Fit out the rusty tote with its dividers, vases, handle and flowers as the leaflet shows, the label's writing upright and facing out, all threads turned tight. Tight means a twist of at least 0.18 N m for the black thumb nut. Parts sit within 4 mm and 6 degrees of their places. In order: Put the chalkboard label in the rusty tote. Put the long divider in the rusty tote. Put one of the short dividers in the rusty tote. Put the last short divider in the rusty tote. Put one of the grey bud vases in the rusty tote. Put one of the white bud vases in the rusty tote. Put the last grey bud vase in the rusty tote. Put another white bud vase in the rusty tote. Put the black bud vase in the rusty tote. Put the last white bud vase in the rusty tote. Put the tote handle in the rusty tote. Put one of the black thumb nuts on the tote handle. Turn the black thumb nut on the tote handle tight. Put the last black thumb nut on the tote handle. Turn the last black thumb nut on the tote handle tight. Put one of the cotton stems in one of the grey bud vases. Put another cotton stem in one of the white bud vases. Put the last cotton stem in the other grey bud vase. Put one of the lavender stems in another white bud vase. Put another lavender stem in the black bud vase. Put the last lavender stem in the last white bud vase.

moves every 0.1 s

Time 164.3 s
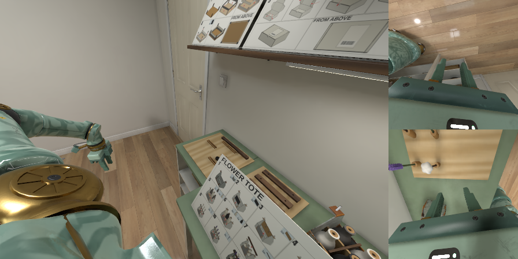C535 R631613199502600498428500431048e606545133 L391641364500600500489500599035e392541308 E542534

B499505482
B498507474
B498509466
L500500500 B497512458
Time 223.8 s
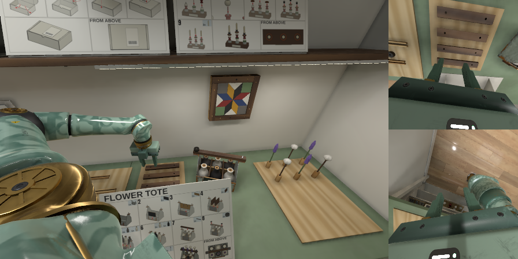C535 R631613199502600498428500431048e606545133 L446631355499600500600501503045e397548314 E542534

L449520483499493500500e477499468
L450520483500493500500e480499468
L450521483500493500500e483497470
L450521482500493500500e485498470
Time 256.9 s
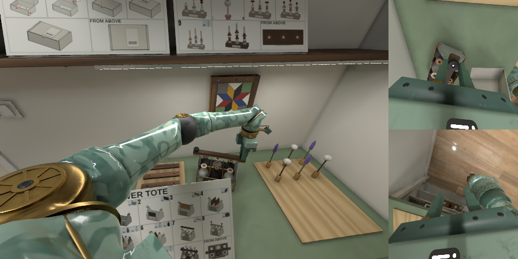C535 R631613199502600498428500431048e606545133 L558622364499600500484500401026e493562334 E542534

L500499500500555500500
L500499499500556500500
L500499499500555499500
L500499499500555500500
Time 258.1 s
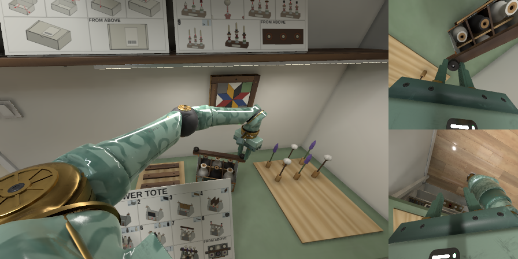C535 R631613199502600498428500431048e606545133 L558622364499600500451499587026e493555335 E542534

L499499499500555500500
L499499499500555500500
L499499499500555500500
L499499500500555500500
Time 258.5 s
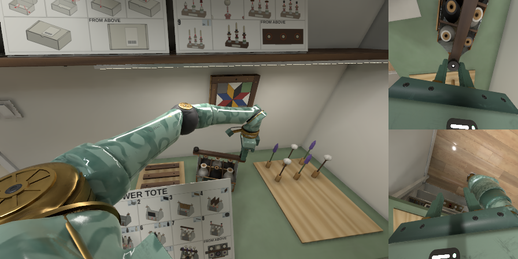C535 R631613199502600498428500431048e606545133 L558622364499600500530500595026e494553335 E542534

L499499500500555500500
L499499500500556500500
L499499500500555500500
L499499500500555500500
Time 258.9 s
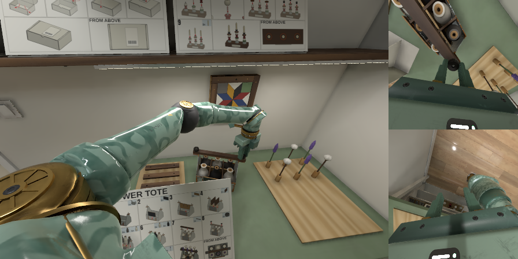C535 R631613199502600498428500431048e606545133 L558622364499600500591500543026e494552335 E542534

L500499500500555500500
L500499500500555500500
L500499500500548500510
L500499500500510500509
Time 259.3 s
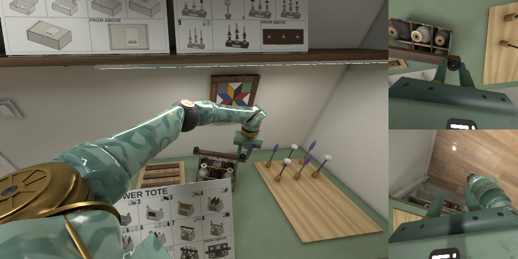C535 R631613199502600498428500431048e606545133 L558622364499600500594501466036e495551335 E542534

L500499500500470500500e499505500
L499500500500450500500
L499500500500446500500
L499500500500446500500
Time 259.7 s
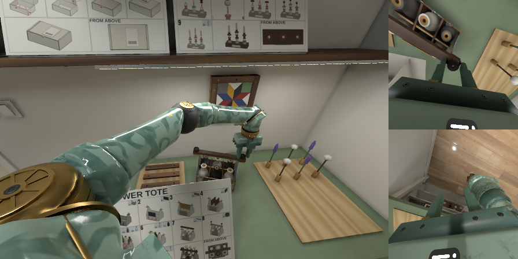C535 R631613199502600498428500431048e606545133 L558622364499600500597501525035e494553335 E542534

L500500500500446500500
L500500500500446500500
L500499499500446500500
L499499499500446500500
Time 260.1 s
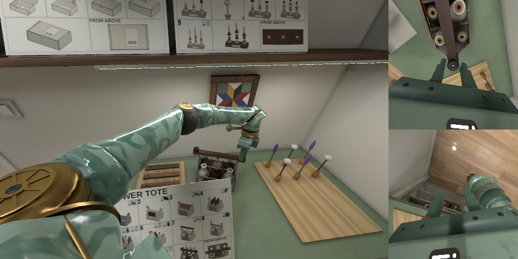C535 R631613199502600498428500431048e606545133 L558622364499600500549500587035e494554335 E542534

L499500500500446500500
L499500500500446500500
L500499500500446500500
L500499500500446500500
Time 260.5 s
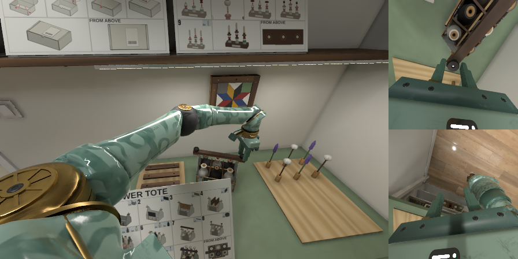C535 R631613199502600498428500431048e606545133 L558622364499600500471500596035e494555335 E542534

L500500500500446501500
L499500500500446501500
L500500499501447500500
L500499500501447500500e498507500
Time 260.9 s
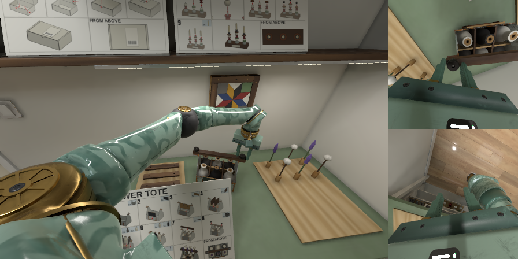C535 R631613199502600498428500431048e606545133 L558622364499600500411499545035e493556335 E542534

L499499500500446500500
L499500500500446500500
L500500499500446500500
L500500499500446500500
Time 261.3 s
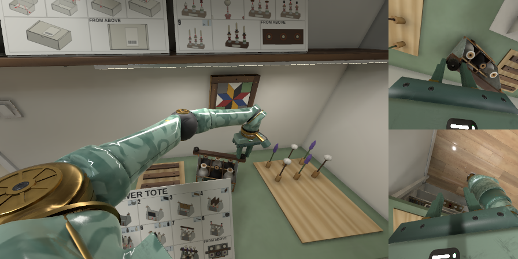C535 R631613199502600498428500431048e606545133 L558622364499600500406499467035e493559335 E542534

L500500500500446500500
L499499500500446500500
L499499500500450500500
L500500500500469500500
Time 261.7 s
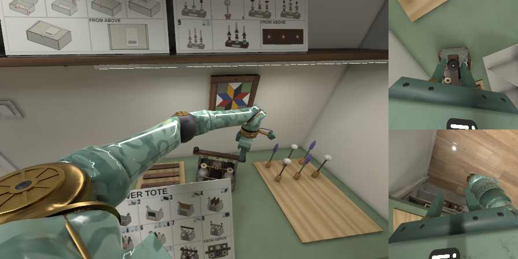C535 R631613199502600498428500431048e606545133 L558622364500600500457500410035e493561334 E542534

L500500499500489500500
hold
hold
L499500500500522500465
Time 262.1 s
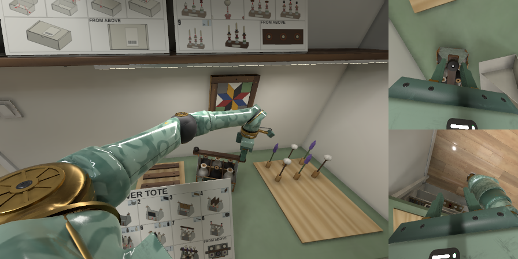C535 R631613199502600498428500431048e606545133 L558622364500600500466500406035e493561334 E542534

L499500501500544500500
L500499500500552500500
L500499500500553500500
L500499500500553500500
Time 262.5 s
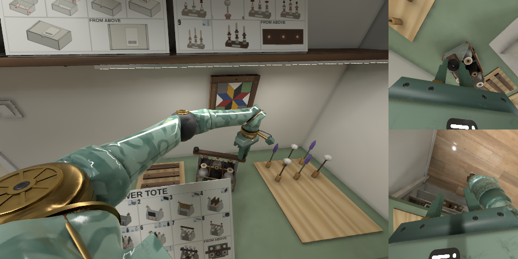C535 R631613199502600498428500431048e606545133 L558622364500600500413500451026e493559335 E542534

L499499500500552500500
L499499500500552500500
L499499500500553500500
L499499500500553500500
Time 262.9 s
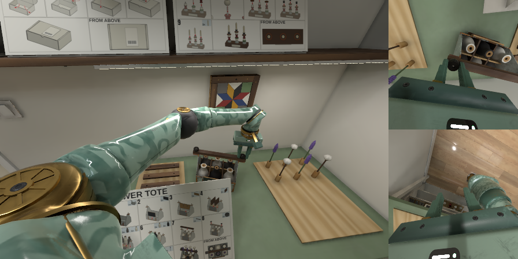C535 R631613199502600498428500431048e606545133 L558622364499600500404499527026e493557335 E542534

L499499500500552500500
L499499500500552500500
L499499500500553500500
L499499500500553500500
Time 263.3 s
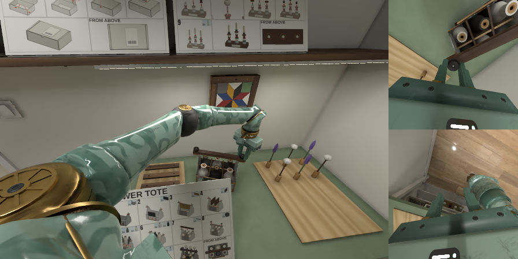C535 R631613199502600498428500431048e606545133 L558622364499600500451500587026e494555335 E542534

L499499500500553500500
L499499500500553500500
L500500500500484500500
hold
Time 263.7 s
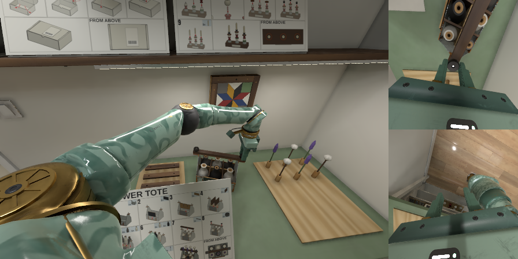C535 R631613199502600498428500431048e606545133 L558622364499600500505500600027e494554335 E542534

hold
hold
hold
L500500500500508500500
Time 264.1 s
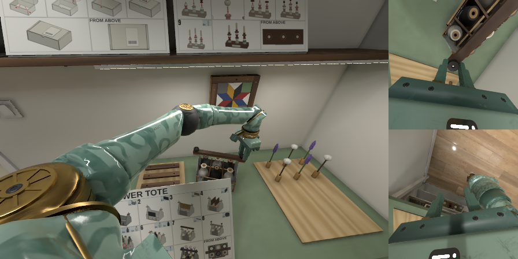C535 R631613199502600498428500431048e606545133 L558622364499600500473500596026e494554335 E542534

L500500500500516500500
L500500500500519500500
L500500500500519500500
L499500500500519500500
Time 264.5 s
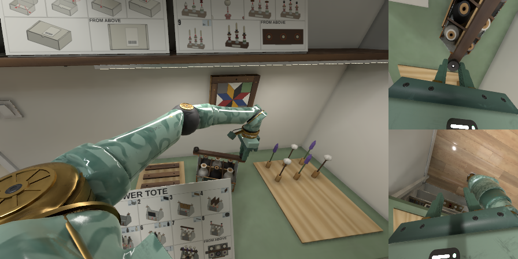C535 R631613199502600498428500431048e606545133 L558622364499600500498500600026e495554334 E542534

L499500500500519500500
L499500500500519500500
L500500500500520500500
L500500500500520500500
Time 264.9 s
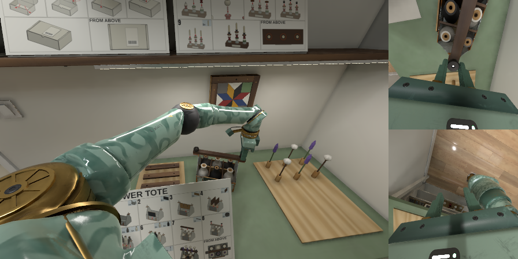C535 R631613199502600498428500431048e606545133 L558622364499600500526500597026e495553335 E542534

L500500500500519500500
L499500500500519500500
L499499500500519500500
L500499500500520500500
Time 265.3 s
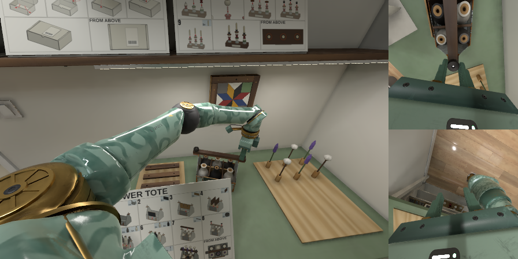C535 R631613199502600498428500431048e606545133 L558622364499600500548500588026e494553335 E542534

L500499500500520500500
L500499500500519500500
L500499500500518500500
L500500500500511500500
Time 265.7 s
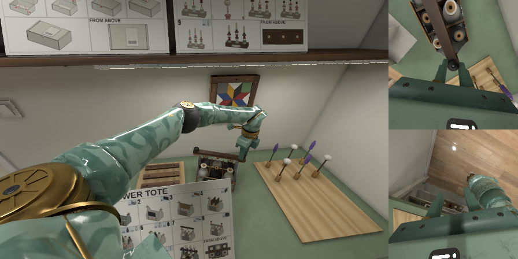C535 R631613199502600498428500431048e606545133 L558622364499600501571501571027e495552334 E542534

hold
hold
R500500500500497500500 L499500500500501500516
R500500500500494500500 L499498500
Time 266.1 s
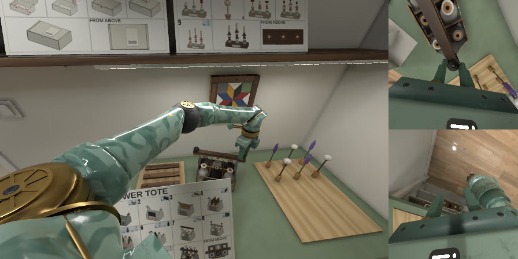C535 R631613199502600498429500430048e606545133 L558622364498600501575501566041e495552335 E542534

R500499500500493500500 L497487497
R499499500500493500500 L493477492
R499499499500493500500 L480480482
R499499500500493500500 L466490474
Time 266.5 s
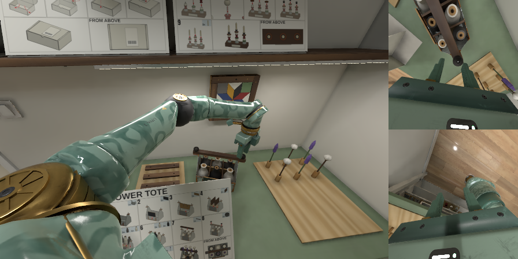C535 R631613199502600499437500423048e606545133 L554616361499600501575500566042e487547338 E542534

R499499500500493500500 L455502479
R500500500500492499500 L449510488499499500500
R500500500500492499500 L448515494499498500500
R500499500500493500500 L448516498
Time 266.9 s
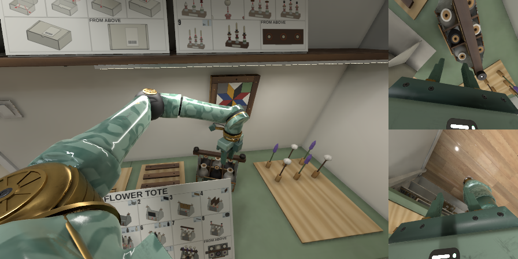C535 R631613199502600499446500416048e606545133 L534619354499600501575500567042e465546343 E542534

R500499500500493500500 L447516500499499501500
R500500500500493500500 L447514501499498501500
R499500500500493500500 L447511504500497501500
R500500499500493500500 L447507507500497500503
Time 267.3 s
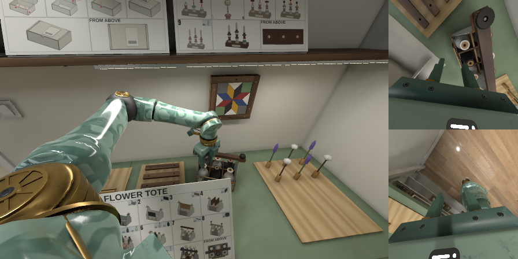C535 R631613199502600499455500411048e606545133 L512625354499600501573500569042e444548343 E542534

R500499499500493500500 L447503510500497500500
R500499500500493500500 L447500512500497501500
R499500500500493500500 L448497515500497501500
R500500500500493500500 L449495517499497501500
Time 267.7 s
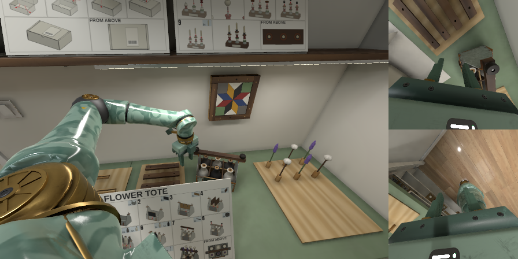C535 R631613199502600500465500406048e606544132 L489625359499600501570500572045e424548336 E542534

R500500500500494500500 L449493517500496501500
R500500500500495500500 L449493517500496501503
L449493518500496500500
L450494518500496500500
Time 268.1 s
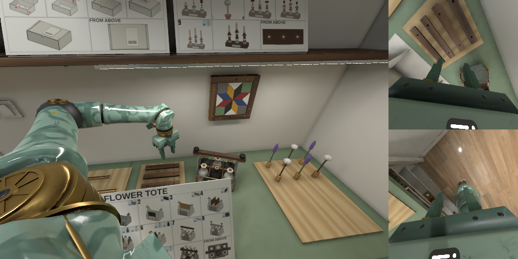C535 R631613199502600500472500404048e606544132 L467622366499600500566500575048e410549327 E542534

L453494516500496501500
L459495514500497501500
L470496510500498501500
L481498506
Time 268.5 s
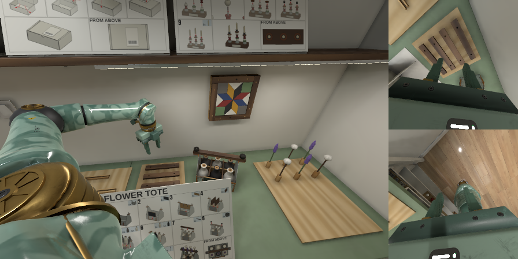C535 R632613199502600500472500404048e606544132 L450620372499600500562501578048e403549321 E542534

L492499503500499500500
L498499501
hold
hold
hold
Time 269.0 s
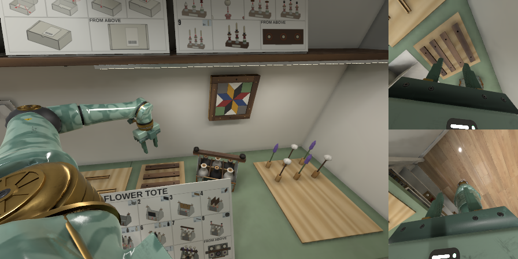C535 R631613199502600500472500404048e606544132 L448620373499600500562501579048e402549320 E542534

B500499504
B501496511
B502493519
B502490526
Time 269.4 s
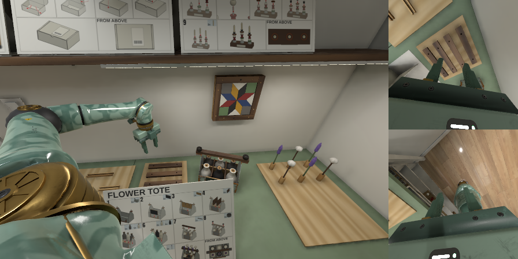C535 R631613199502600500472500404048e605544132 L448620373499600500562501579048e402549321 E542534

B502487534
B503485541
B504483548
B505480555
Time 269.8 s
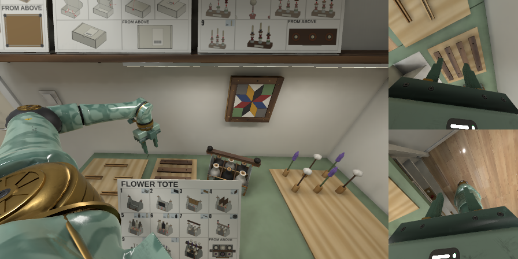C535 R632613199502600500472500404048e606544133 L448620373499600500562501579048e402549320 E542534

B506478561
B506476566
B506474571
B507473575
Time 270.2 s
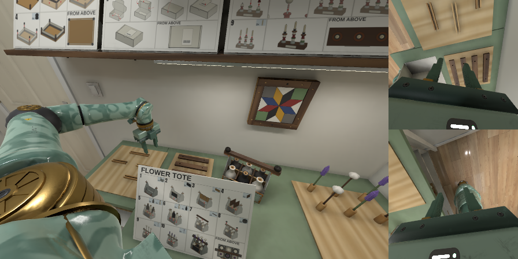C535 R632613199502600500472500404048e603544130 L448620373499600500562501579048e404549324 E542534

B507472578
B508471581
B508470583
B508470584
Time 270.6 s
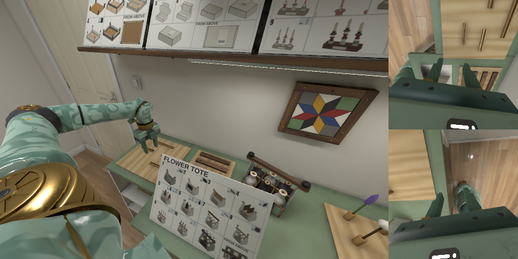C535 R631613199502600500472500404048e602544130 L448620373499600500562501579048e404549324 E542534

B508470584
B508470584
B508470583
B508471581
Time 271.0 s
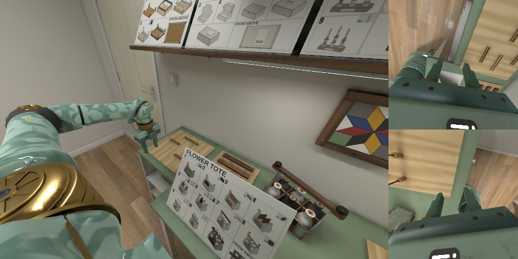C535 R631613199502600500472500404048e602544130 L448620373499600500562501579048e404549324 E542534

B507472578
B507473575
R499499500 B507474571
B506476567
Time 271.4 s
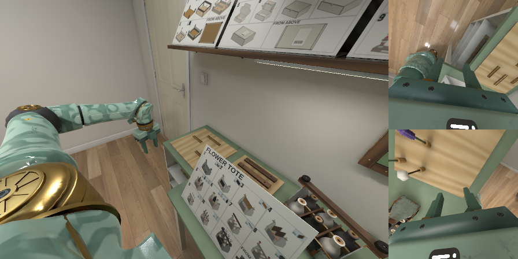C535 R631613199502600500472500404048e603544131 L448620373499600500562501579048e403549323 E542534

B505478561
B505480555
B504482548
B503485542
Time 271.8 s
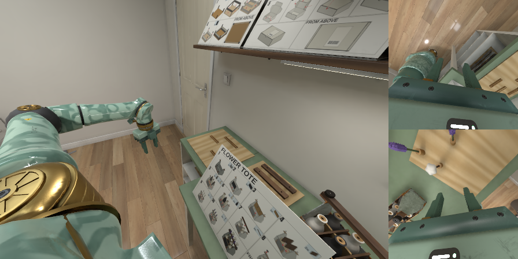C535 R631613199502600500472500404048e604544131 L448620373499600500562501579048e403549322 E542534

B503487535
B502490527
B501493520
B501496512
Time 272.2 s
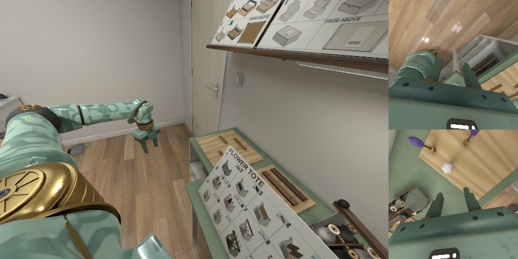C535 R631613199502600500472500404048e605544132 L448620373499600500562501579048e402549321 E542534

L499500500
hold
hold
hold
E497500
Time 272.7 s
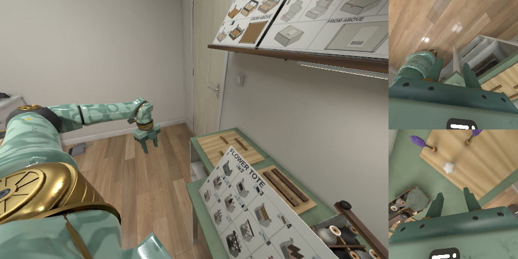C535 R631613199502600500472500404048e606544133 L448620373499600500561501579048e402549320 E542534

E482500
E456500
E425500
E394500
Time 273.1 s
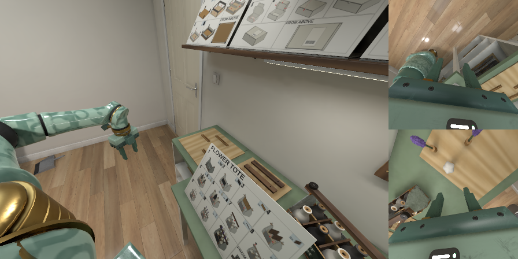C535 R634613226502600500492500400048e623544155 L419620359499600500544501590048e385549298 E530534

E369500
E351500
E341500
E340500
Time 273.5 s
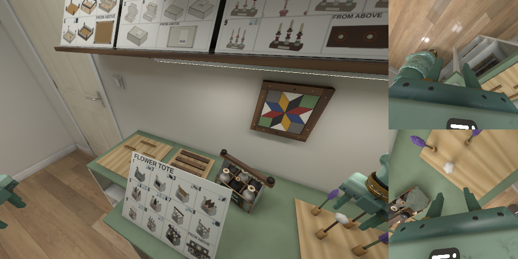C535 R608613304501600501552500415048e640544240 L356620283500600499482501598048e364549213 E494534

E348500
E365500
E390500
E421500
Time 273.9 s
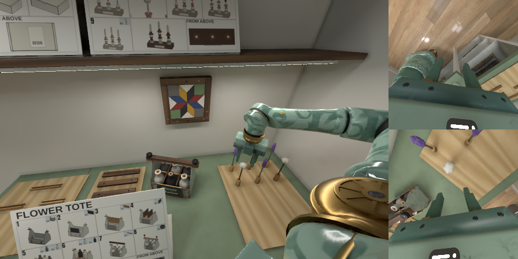C535 R549613348501600502590500456048e611544312 L348620195500600499432501573048e392549141 E461534

E455500
hold
hold
hold
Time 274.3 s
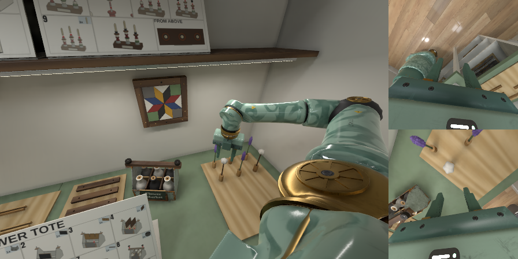C535 R535613352500600502594500467048e600544323 L352620178500600499425501566048e402549129 E455534

hold
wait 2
R504509510500499500500
R508517520499498500500
R510520524
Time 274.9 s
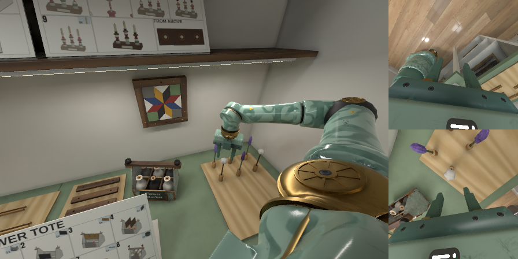C535 R537617358500600501595500468048e600545324 L352620178500600499425501566048e402549129 E455534

R508518522499499500500
R506513515
R504507507500499500500
R502503503
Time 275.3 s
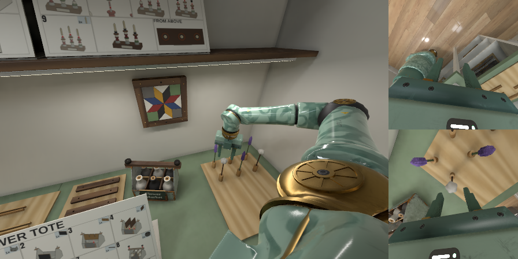C535 R539622363500600500595500469048e598547326 L352620178500600499425501566048e402549129 E455534

hold
R500500501
hold
hold
hold
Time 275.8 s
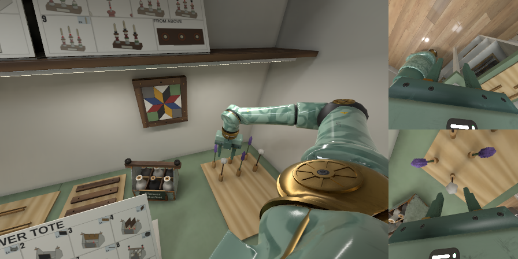C535 R539623364500600500595500469048e598547326 L352620178500600499425501566048e402549129 E455534

R499509501
R498519503499500500500
R498522502
R499519501
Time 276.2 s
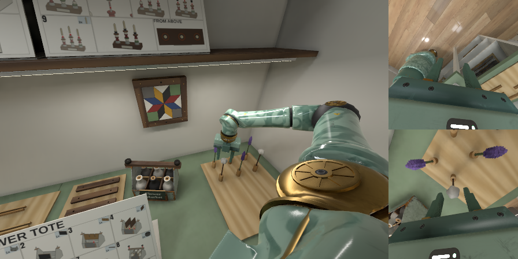C535 R539629364500600499595499470048e595549328 L352620178500600499425501566048e402549129 E455534

R501513500
R501508499
R500504500
R500502500
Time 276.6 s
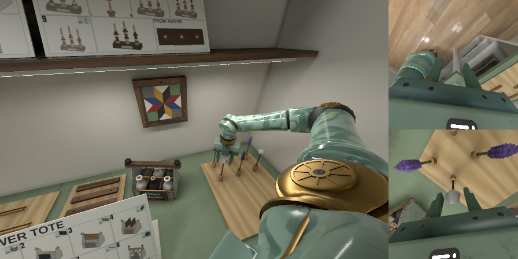C535 R539633364500600499595499469048e595550329 L352620178500600499425501566048e402549129 E455534

hold
hold
R500499500500500500472
hold
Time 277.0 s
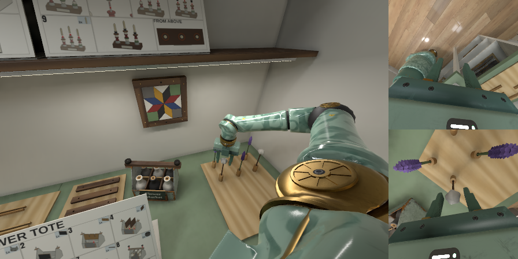C535 R539634364500600499595499469048e595550329 L352620178500600499425501566048e402549129 E455534

hold
R500500500
hold
hold
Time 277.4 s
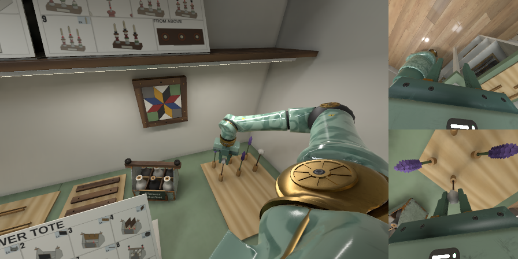C535 R539633364500600499595499469023e594551329 L352620178500600499425501566048e402549129 E455534

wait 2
R500500500500500500497
hold
R500494500
R501484500
